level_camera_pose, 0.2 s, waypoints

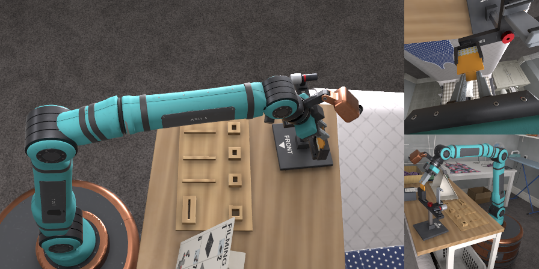R 297 1195 720, 62 79 5, -9 0 100, 23. Camera 1482, -2 86 51, 100 2 0
R574799430562579505491500600023

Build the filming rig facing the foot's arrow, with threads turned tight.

R574800430562579506491500600000
